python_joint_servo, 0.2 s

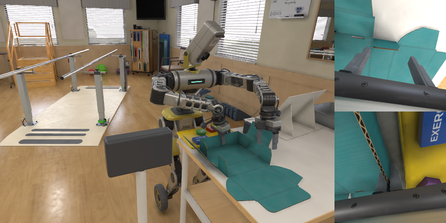R joints 91 23 -101 94 95 -65 -23, 444 -3 829, 1 26 -96, -100 -5 -3, 3. L joints 95 8 -98 41 93 -81 -55, 634 104 897, 17 0 -98, 98 3 17, 79. Torso joints 328. Base. Camera 1340 -657 1399, -88 33 -35, 35 94 1
right.servo_j([1.585, 0.396, -1.760, 1.639, 1.655, -1.134, -0.410])
right.gripper.move(0.003)
left.servo_j([1.656, 0.135, -1.714, 0.715, 1.628, -1.406, -0.957])
left.gripper.move(0.079)
torso.move(0.328)
base.move(0.000, 0.000, 0.000)

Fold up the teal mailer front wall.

right.servo_j([1.560, 0.390, -1.770, 1.620, 1.660, -1.125, -0.426])
right.gripper.move(0.000)
left.servo_j([1.653, 0.125, -1.713, 0.694, 1.629, -1.408, -0.968])
torso.move(0.327)
